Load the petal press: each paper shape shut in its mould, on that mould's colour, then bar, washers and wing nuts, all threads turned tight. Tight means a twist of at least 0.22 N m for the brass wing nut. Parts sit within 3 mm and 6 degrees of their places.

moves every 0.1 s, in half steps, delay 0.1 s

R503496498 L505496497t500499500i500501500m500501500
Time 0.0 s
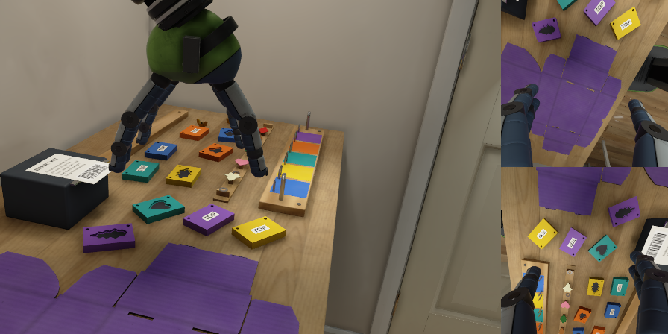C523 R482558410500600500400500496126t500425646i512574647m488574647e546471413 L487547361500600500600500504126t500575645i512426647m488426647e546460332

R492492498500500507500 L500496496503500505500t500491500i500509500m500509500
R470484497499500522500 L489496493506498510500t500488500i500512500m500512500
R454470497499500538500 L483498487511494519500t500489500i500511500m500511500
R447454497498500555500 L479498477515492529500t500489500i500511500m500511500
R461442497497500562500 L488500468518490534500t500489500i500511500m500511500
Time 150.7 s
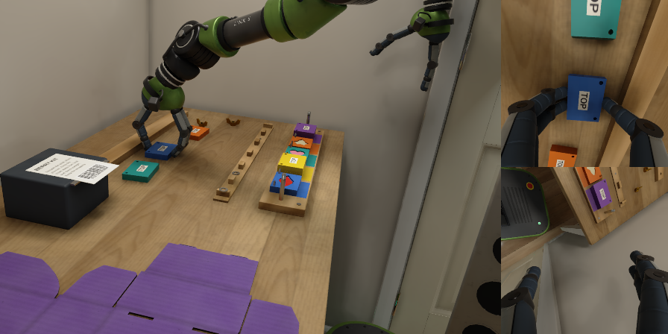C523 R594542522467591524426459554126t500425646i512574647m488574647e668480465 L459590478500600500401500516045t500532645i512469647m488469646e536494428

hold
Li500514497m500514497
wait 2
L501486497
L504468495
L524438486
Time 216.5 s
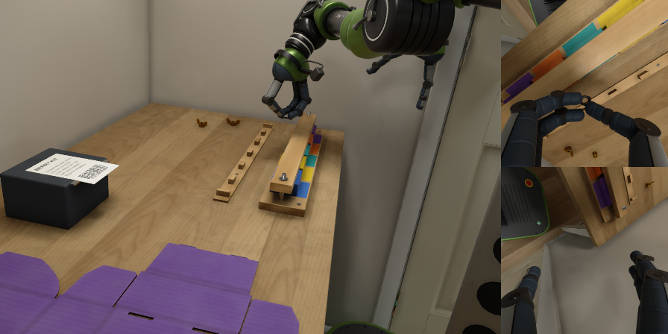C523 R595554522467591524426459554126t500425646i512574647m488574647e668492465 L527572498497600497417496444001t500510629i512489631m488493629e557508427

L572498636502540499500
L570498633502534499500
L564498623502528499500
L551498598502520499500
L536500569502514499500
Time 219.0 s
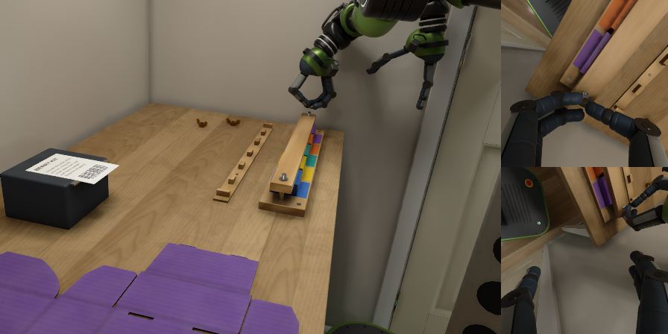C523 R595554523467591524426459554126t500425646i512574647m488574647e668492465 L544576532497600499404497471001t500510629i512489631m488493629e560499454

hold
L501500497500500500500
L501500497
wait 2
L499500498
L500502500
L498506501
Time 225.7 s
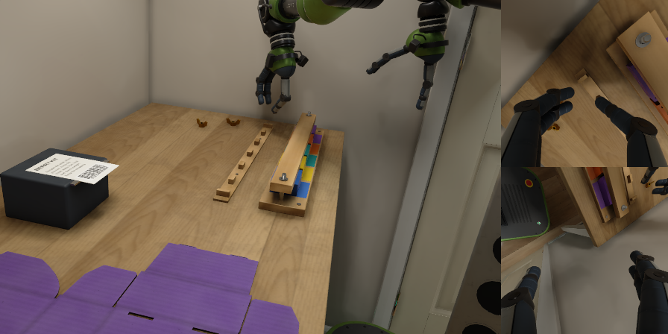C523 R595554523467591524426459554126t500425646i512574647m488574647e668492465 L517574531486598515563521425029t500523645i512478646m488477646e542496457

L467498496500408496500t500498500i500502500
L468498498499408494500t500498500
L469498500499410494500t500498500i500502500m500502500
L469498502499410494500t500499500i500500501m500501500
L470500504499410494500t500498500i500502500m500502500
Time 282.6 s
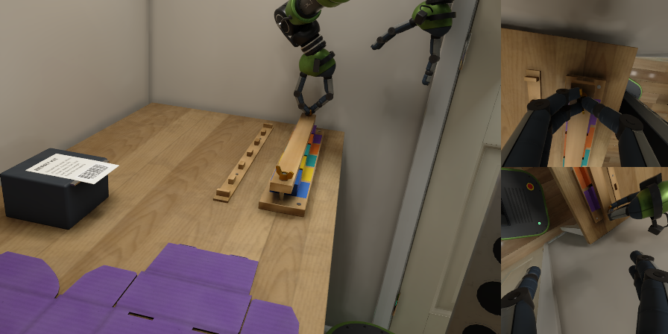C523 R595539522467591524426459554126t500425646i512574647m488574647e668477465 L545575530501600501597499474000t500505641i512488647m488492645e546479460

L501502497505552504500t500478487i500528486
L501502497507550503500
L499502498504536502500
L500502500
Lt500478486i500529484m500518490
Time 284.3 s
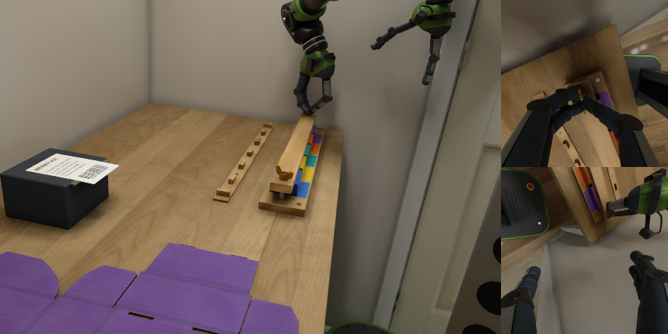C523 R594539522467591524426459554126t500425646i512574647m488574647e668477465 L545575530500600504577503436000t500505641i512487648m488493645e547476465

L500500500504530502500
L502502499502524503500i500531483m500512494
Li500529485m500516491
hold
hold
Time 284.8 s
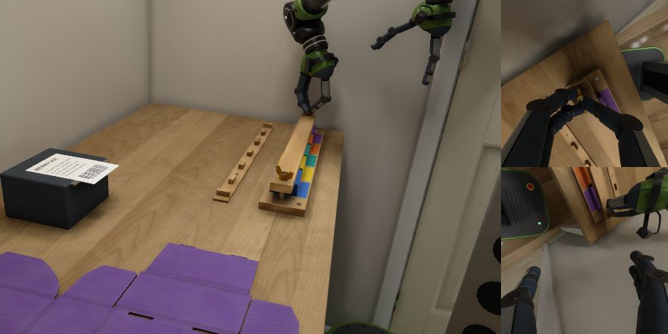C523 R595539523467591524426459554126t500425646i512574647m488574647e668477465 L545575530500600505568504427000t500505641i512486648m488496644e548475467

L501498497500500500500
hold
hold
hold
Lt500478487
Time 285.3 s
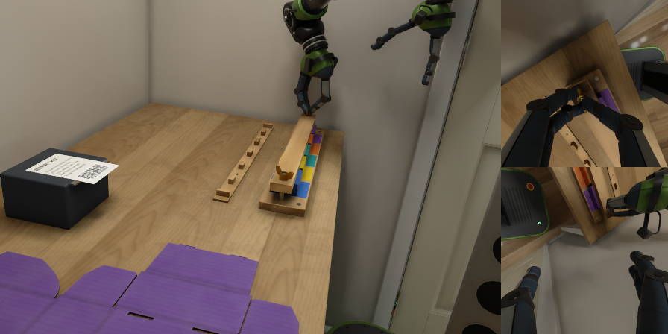C523 R595539523467591524426459554126t500425646i512574647m488574647e668477465 L545575530500600505568503427000t500505641i512486648m488496644e548475467

L502500499503504501500t500484491i500523488m500511494
L503500501504506502500t500500499i500509494m500497499
Lt500514503i500496498m500486502
Lt500518505i500493499m500482503
Lt500520505i500493499m500480504
Lt500512503i500494500m500488503
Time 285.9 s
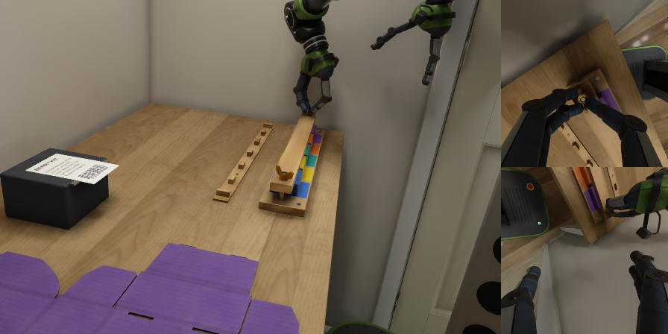C523 R594539523467591524426459554126t500425646i512574647m488574647e668477465 L545575530500600506567505426017t500517645i512482647m488484646e548476466

Lt500503500i500498500m500497500
Lt500499500m500501500
Lt500498499i500501500
Lt500498500
L499490498m500501500
L501478497
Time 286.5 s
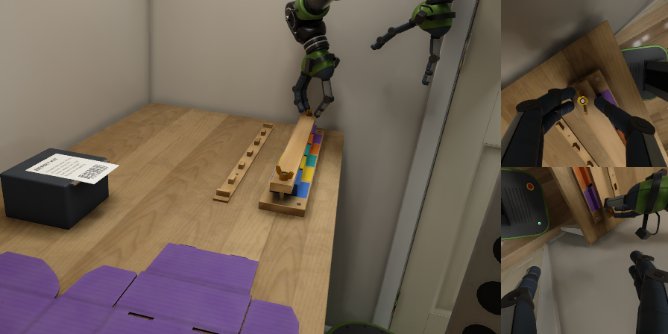C523 R595539523467591524426459554126t500425646i512574647m488574647e668477465 L545575530499600506566505425027t500522646i512479646m488478647e548476466

L501452497504500500500
L501426495510500501500
L505402492522498501500
L509390488532496502500
L522394478539496503500
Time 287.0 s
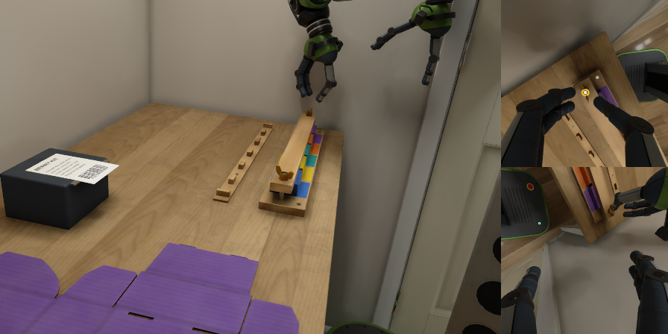C523 R595539523467591524426459554126t500425646i512574647m488574647e667477465 L546560530499599516567512427026t500522646i512479646m488479647e551485452

L540410462536500502500
L554436454528502500500
L551462456518504499500
L539484468
hold
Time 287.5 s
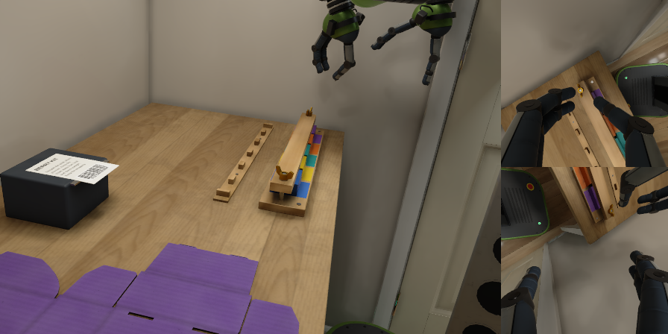C523 R595539522467591524426459554126t500425646i512574647m488574647e667477465 L554548523499594533566526430026t500522646i512479646m488479647e556492432

hold
hold
hold
L490500476507506503500
L476500449512514509500
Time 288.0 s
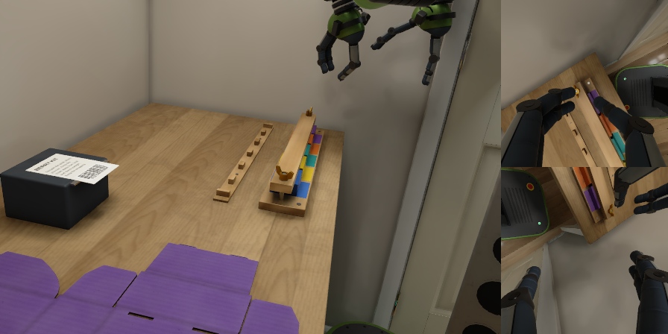C523 R595539523467591524426459554126t500425646i512574647m488574647e668477465 L555548522499594534566527430026t500522646i512479646m488479647e556493430

L464500408519528517500
L454500376521540523500
L450498353516550527500
L447498345510554532500
L449498344501558532500
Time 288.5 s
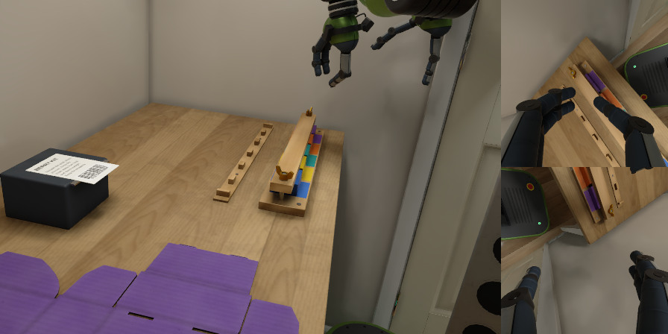C523 R595539522467591524426459554126t500425646i512574647m488574647e667477465 L546548499496589546540544419026t500522646i512479646m488479647e561495404

L450500346492562533500
L449500349483564531500
L449500349476566530500
L448498350470564527500
L446500351464562526500
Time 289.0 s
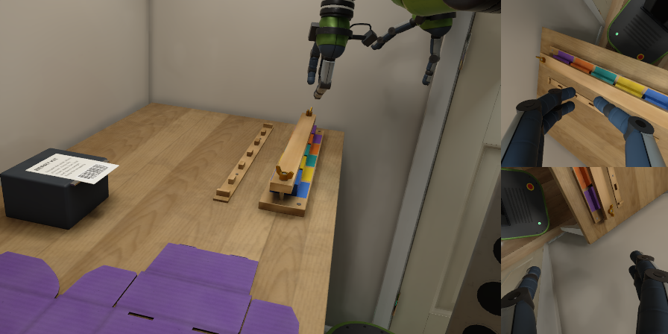C523 R595539522467591524426459554126t500425646i512574647m488574647e667477465 L536547468497592539491538408026t500522646i512479646m488479647e570490382

L444504352459560522500
L442512353457558521500
L443528357455556515500
L446550367456552512500
L456578387461550505500
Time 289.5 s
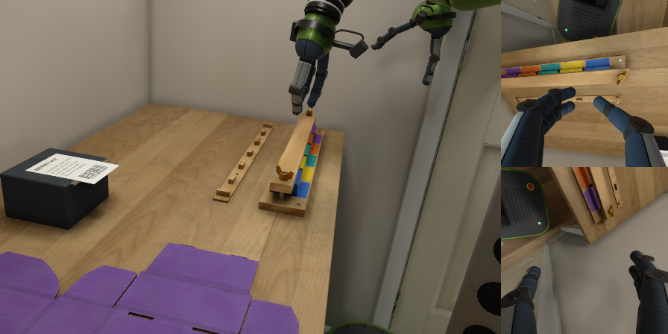C523 R595538522467591524426459554126t500425646i512574647m488574647e668477465 L524551438496599513451510413026t500522646i512479646m488479647e583485375

L467596413469546500500
L479592445481538495500
L487574470491528496500
L494550490496516498500
L498532497
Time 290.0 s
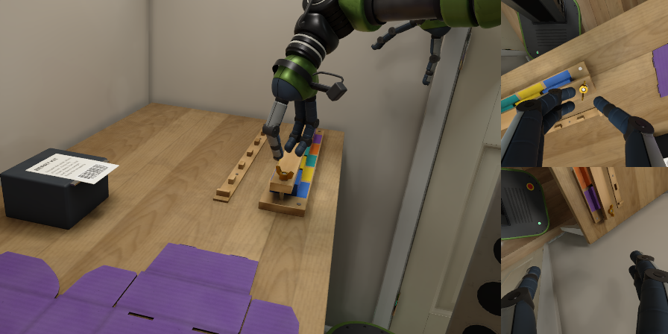C523 R595538522467591524426459554126t500425646i512574647m488574647e668477465 L520567426500600500431500428026t500522646i512479646m488479647e588484379

L498518501
L500510500
hold
L500502500
hold
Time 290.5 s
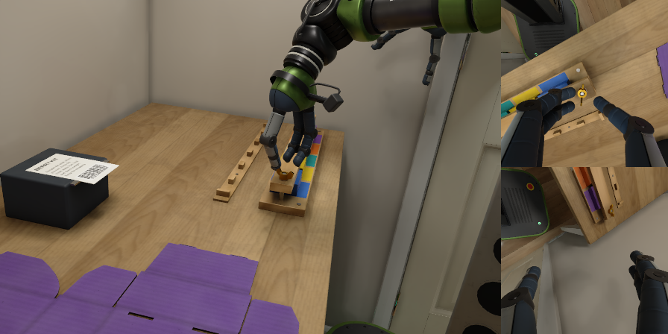C523 R595538522467591524426459554126t500425646i512574647m488574647e668477465 L520570426500600500430499428026t500522646i512479646m488479647e588485379

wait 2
L500510500
L501520502
L501526502
L501524502
L501520502
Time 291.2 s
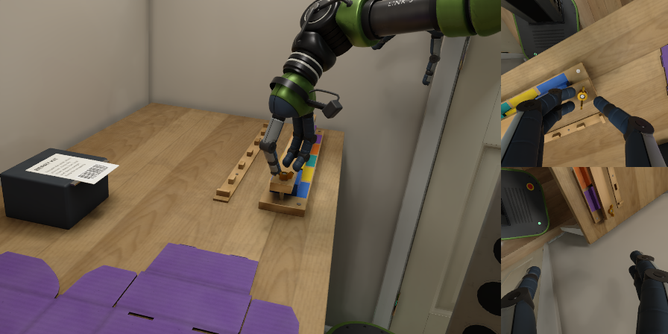C523 R595538522467591524426459554126t500425646i512574647m488574647e668477465 L520573426500600500430499428026t500522646i512479646m488479647e587485380

L500516500t500495500i500504500m500504500
Lt500494500m500505500
Li500505500m500505500
Lt500494500i500505500m500505500
Lt500494500i500505500m500505500
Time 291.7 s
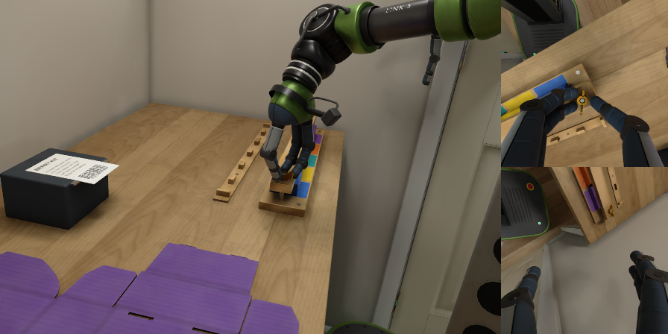C523 R595538522467591524426459554126t500425646i512574647m488574647e668477465 L520575426500600500430499428015t500516646i512484646m488484647e587486380

Lt500494500i500505500m500505500
Lt500494500i500505500m500505500
Lt500500499i500505500m500501500
Lt500493497i500504499m500505498
Lt500481490i500512494m500514493
Lt500471483i500520489m500522489
Lt500469481i500523488m500524488
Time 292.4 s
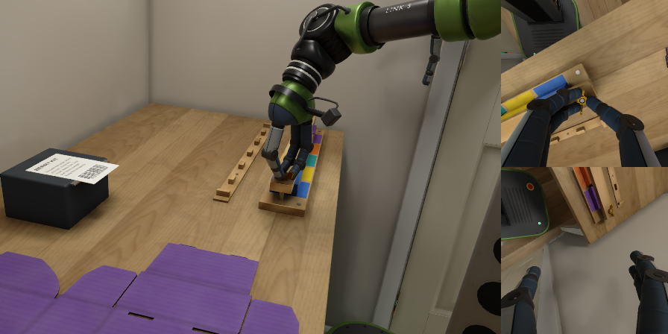C523 R595538522467591524426459554126t500425646i512574647m488574647e668477465 L520575426500600500430499428003t500510645i512489646m488489646e587486381

L501500502t500471482
L502502503502506499500t500476485i500524487m500524487
L501502502502510499500t500477486i500523488m500523488
L500500500500498500500
hold
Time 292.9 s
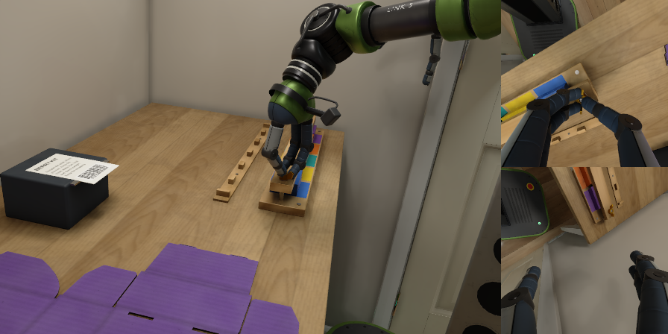C523 R595538522467591524426459554126t500425646i512574647m488574647e668477465 L520575426499600500428499430000t500504642i512489646m488489646e587485380

hold
hold
hold
L501502502501516497500
L502502503502534496500
L502502503502552496500
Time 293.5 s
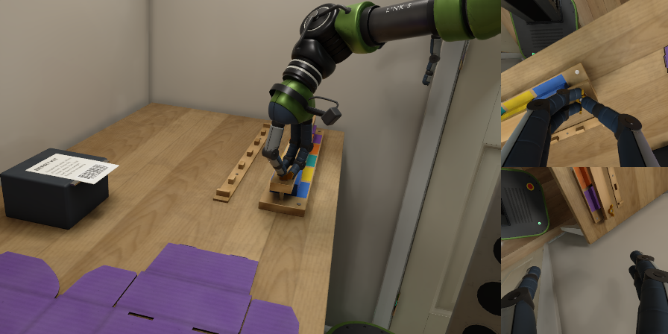C523 R595538522467591524426459554126t500425646i512574647m488574647e668477465 L520575426499600499428499431000t500504642i512489646m488490646e587485380

L500504504502564496500
L500504504502572499500
L502504503502574499500
L501504502502560499500
L501504502500542500500
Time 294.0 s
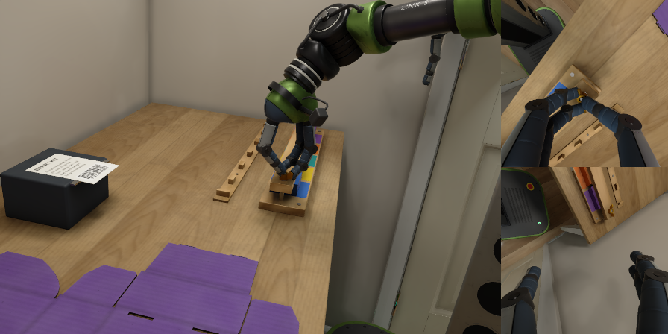C523 R595538522467591524426459554126t500425646i512574647m488574647e668477465 L520574426500600500405500468000t500505642i512485648m488496644e593482378

L500500500500494500500
hold
hold
hold
hold
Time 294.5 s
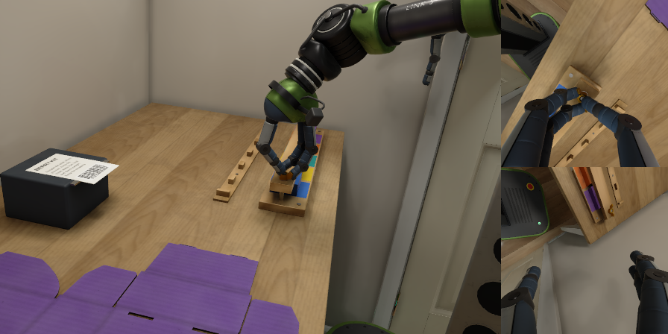C523 R595538522467591524426459554126t500425646i512574647m488574647e668477465 L520574426500600500405499468000t500504642i512485648m488495644e593482377

L502504499501508497500
L502506499501516497500
L502506499501522497500
L502506499499526498500
L502506499499528498500
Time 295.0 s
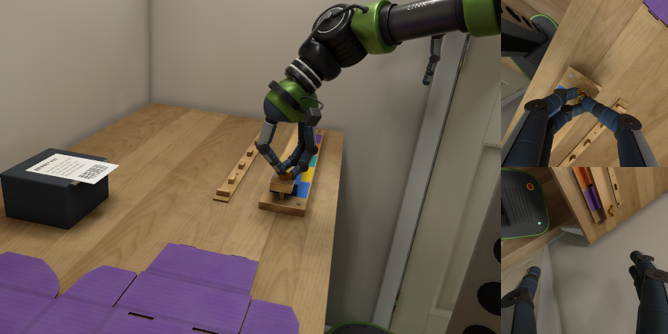C523 R595538522467591524426459554126t500425646i512574647m488574647e668477465 L520574426500600500403500475000t500504642i512484648m488495644e594482378

L502506499500528500500
L502506499502522499500t500477485i500530485m500516491
L500500500500500500500
hold
hold
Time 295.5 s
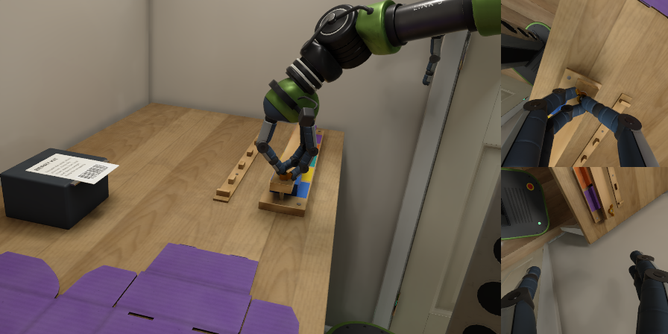C523 R595539522467591524426459554126t500425646i512574647m488574647e668477465 L520574426499600500401499485000t500504642i512483648m488496644e595481378

hold
hold
L500500500500500500500
hold
hold
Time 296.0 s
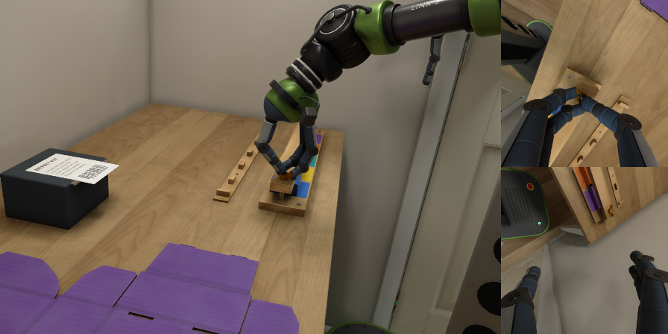C523 R595538522467591524426459554126t500425646i512574647m488574647e668477465 L520574426499600499402499482000t500504642i512484648m488496644e594482377

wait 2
Lt500487493i500517493m500509496
L499500498501504497500t500499500i500502500m500501500
Lt500501500i500499500m500499500
Lt500503500i500498500m500497500
Lt500504500i500497499m500496500
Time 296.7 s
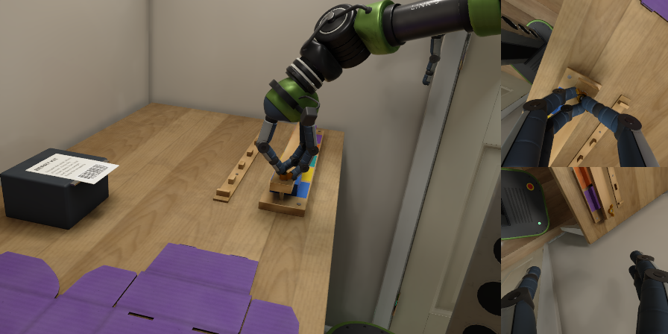C523 R595539522467591524426459554126t500425646i512574647m488574647e668477465 L520574426500600499402500482000t500505642i512482648m488495644e595482378

L499500498500502500500t500511501i500494499m500490501
Lt500516503i500494499m500485502
Lt500515503i500496499m500483502
Lt500508502i500501499m500491501
Lm500497501
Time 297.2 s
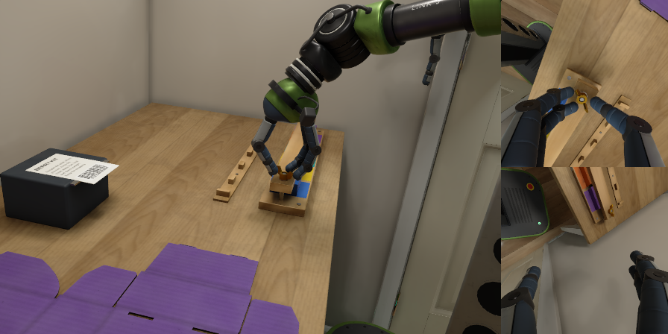C523 R595538522467591524426459554126t500425646i512574647m488574647e668477465 L520574426500600499401500483026t500521645i512476647m488479646e595481378

Li500503500m500501501
hold
L498494501m500501500
L498484501
L500464500
L500436500
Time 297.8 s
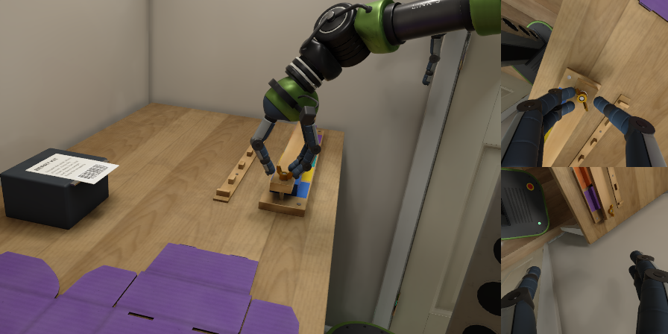C523 R595538522467591524426459554126t500425646i512574647m488574647e668477465 L520573426500600500401500483026t500522645i512479647m488479647e596481378

L503410498
L509386495
L520384486502500499500
L541402471
L552432462
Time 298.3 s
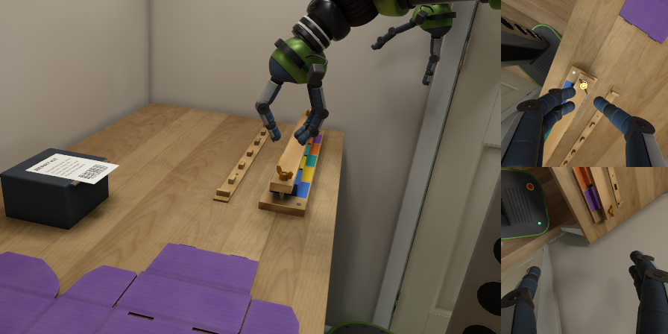C523 R595538522467591524426459554126t500425646i512574647m488574647e668477465 L522554425500600500401500483026t500522645i512479647m488479647e602475372

L552462462
L536482471
L520494483
hold
L502502499499500498500
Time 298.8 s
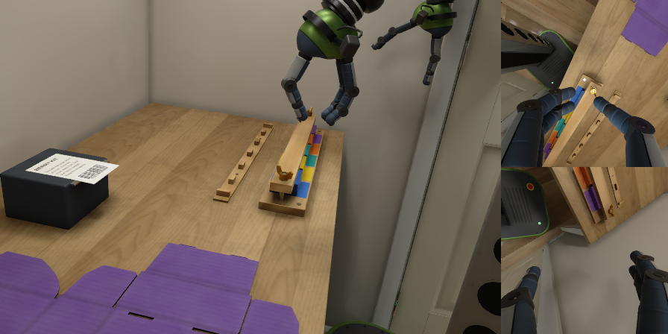C523 R595538522467591524426459554126t500425646i512574647m488574647e668477465 L530547419500600500401500483026t500522645i512479647m488479647e607468364

hold
hold
hold
hold
hold
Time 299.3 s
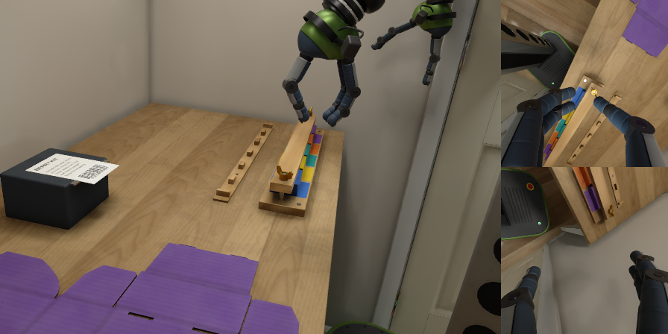C523 R595538522467591524426459554126t500425646i512574647m488574647e668477465 L530547419501600500401501483026t500522645i512479647m488479647e607468365

hold
hold
hold
hold
hold
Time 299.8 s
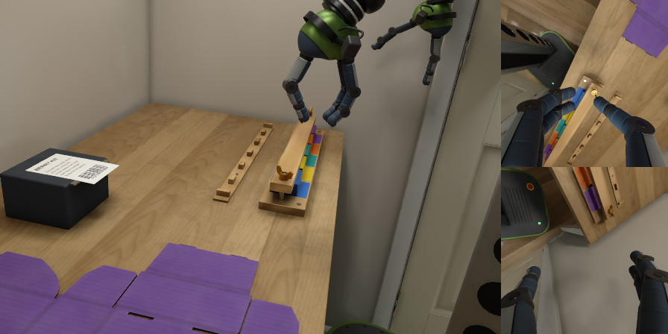C523 R595538522467591524426459554126t500425646i512574647m488574647e668477465 L530547419501600500401501483026t500522645i512479647m488479647e607468365

done
